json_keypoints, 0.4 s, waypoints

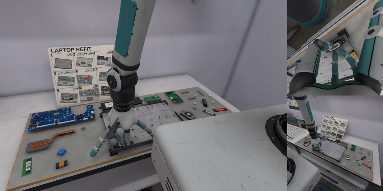R 413 220 47, 0 1 -100, 99 11 0, 24, tips 0 -18 145, 111 -36 131, 12 16 147, -12 17 147, -111 -36 131. Base. Camera -6 292 501, 81 -27 -52, -29 -96 5
{"arm": {"points": [413.3, 219.3, 167.3, 391.6, 217.6, 47.3, 435.0, 222.4, 47.3], "thumb": [0.0, -18.3, 145.5], "index": [111.2, -36.0, 130.8], "middle": [12.0, 16.5, 146.5], "ring": [-12.4, 16.7, 146.6], "little": [-110.7, -36.0, 130.6]}, "base": [0.0, 0.0, 0.000]}

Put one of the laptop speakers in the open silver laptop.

{"arm": {"points": [413.3, 219.5, 171.4, 389.2, 217.5, 51.4, 437.1, 222.8, 51.4], "thumb": [0.0, -24.7, 148.2], "index": [112.8, -36.3, 129.4], "middle": [11.9, 17.1, 146.4], "ring": [-12.8, 16.7, 146.9], "little": [-112.4, -36.7, 128.8]}}
